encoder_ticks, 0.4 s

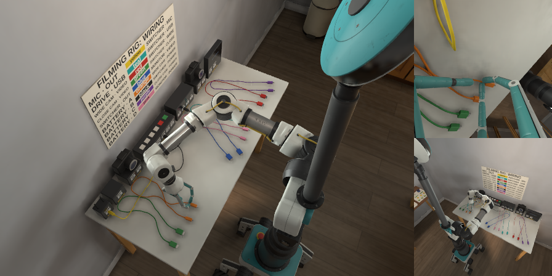R joints 103 8 -108 77 -61 86 57, 448 96 21, -37 -4 -93, -92 -11 37, 15, tips 0 -29 167, 6 1 199, -7 1 199. Torso joints 248. Base. Camera 146 500 1367, 25 -47 -85, -88 -47 0
3224,2139,817,2929,1349,3022,2698,15,0,-29,167,6,1,199,-7,1,199,248,0,0,2048

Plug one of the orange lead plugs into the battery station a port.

3279,2186,826,2973,1299,3133,2422,29,0,-29,167,-17,-2,190,16,-3,190,247,0,0,2048
